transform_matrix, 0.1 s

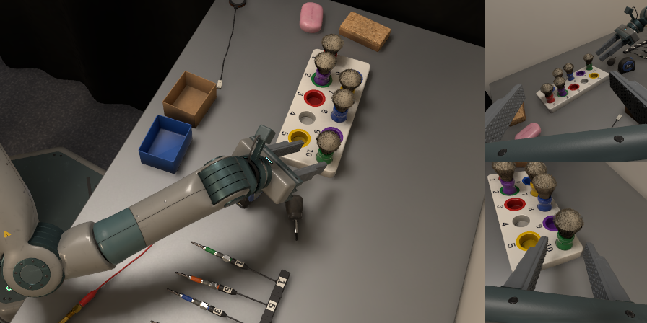R 693 -387 86, 75 37 -55, 44 -90 0, 54. L 641 87 275, 41 -87 -26, -91 -41 -4, 128. Camera 383 -977 1107, 15 51 -85, 97 -25 2
right matrix: 0.495 0.439 0.750 0.693 0.240 -0.898 0.368 -0.387 0.835 -0.002 -0.550 0.086; gripper: 0.054
left matrix: 0.077 -0.909 0.409 0.641 -0.256 -0.415 -0.873 0.087 0.964 -0.038 -0.265 0.275; gripper: 0.128

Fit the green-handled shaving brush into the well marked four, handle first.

right matrix: 0.495 0.439 0.750 0.712 0.240 -0.898 0.368 -0.377 0.835 -0.002 -0.550 0.071
left matrix: 0.076 -0.909 0.409 0.641 -0.255 -0.415 -0.873 0.087 0.964 -0.038 -0.264 0.275
